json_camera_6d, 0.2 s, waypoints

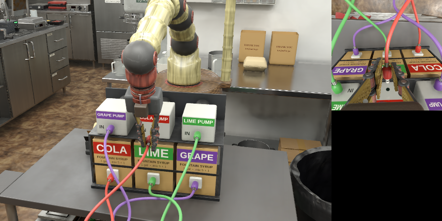R -49 88 1025, 5 77 63, -99 -6 15, 19. Base. Camera 697, 0 -93 -38
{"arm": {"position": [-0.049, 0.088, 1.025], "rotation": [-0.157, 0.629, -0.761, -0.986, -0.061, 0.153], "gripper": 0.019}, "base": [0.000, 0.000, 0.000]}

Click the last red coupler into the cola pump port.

{"arm": {"position": [-0.048, 0.082, 1.034], "rotation": [-0.169, 0.559, -0.812, -0.985, -0.067, 0.159], "gripper": 0.000}, "base": [0.000, 0.000, 0.000]}
